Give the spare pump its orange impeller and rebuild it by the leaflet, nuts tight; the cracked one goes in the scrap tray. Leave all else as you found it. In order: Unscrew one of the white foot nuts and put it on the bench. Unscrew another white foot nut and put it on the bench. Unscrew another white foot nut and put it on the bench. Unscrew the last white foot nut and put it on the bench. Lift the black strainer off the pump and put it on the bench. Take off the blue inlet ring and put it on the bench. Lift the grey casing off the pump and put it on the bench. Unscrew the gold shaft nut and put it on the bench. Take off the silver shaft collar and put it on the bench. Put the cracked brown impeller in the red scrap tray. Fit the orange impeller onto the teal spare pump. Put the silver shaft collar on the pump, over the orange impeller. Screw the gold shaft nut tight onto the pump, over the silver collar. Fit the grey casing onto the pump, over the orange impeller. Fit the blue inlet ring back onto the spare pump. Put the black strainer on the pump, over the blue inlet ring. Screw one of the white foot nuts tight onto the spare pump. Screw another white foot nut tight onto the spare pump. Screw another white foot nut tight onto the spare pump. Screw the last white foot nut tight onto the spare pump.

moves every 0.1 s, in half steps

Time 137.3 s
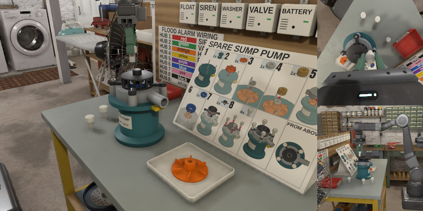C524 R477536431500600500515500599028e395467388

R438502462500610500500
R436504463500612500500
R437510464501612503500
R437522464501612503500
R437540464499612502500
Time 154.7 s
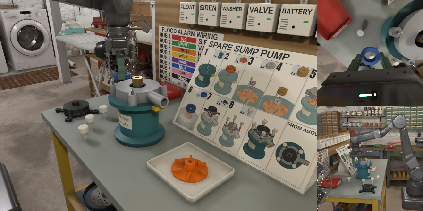C524 R466564452500600500513500401056e398471400

R478618536501524498500
R483612532500520500500
R487594523502514501500
R490572513503508499500
R496548505501504498500
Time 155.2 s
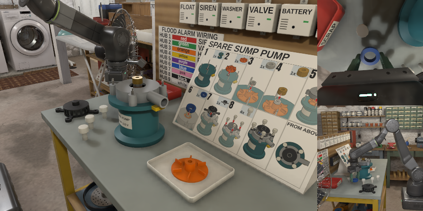C524 R462591460500600500497500400056e404477412

R498532499500502500500
R501516498
hold
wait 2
R498500499500500500511
hold
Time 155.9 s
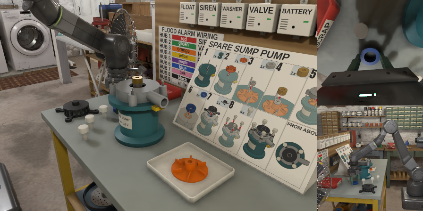C524 R462595460500600500496500400056e406479414

hold
hold
hold
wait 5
R502498496
hold
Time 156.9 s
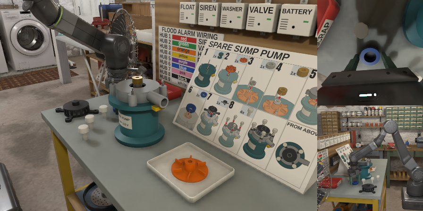C524 R462595460500600500496500400067e406479414

R499498497
hold
hold
R498480499
R499458497
R502442492500502500500
